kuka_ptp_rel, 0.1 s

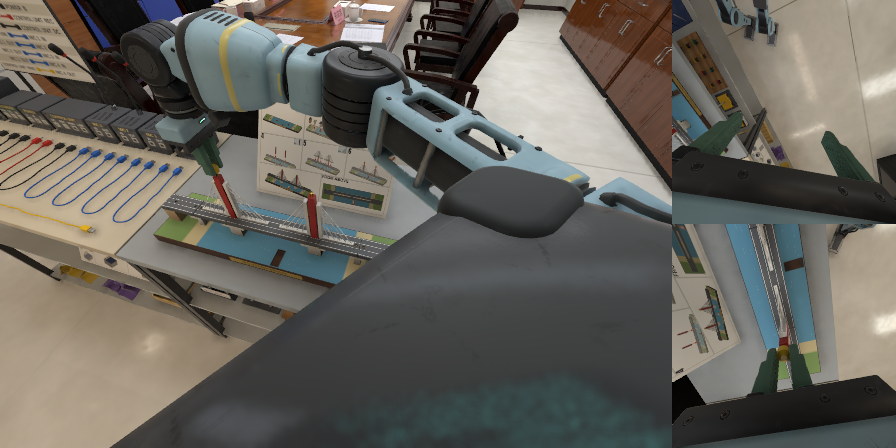R joints 109 9 -89 47 91 -93 3, 629 -112 1044, 0 -1 -100, -58 82 -1, 17. L joints 127 65 -81 121 -68 109 -119, 358 303 1181, 0 0 -100, 0 100 0, 110. Torso joints 478. Base. Head -38 51. Camera 123 -47 1393, 50 -39 -78, -61 -79 0

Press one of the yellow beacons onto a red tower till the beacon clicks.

R: PTP_REL {A1 -0.16, A2 0.11, A3 -0.01, A4 0.12, A5 -0.09, A6 0.14, A7 0.01}
R: GRIP(0.1)
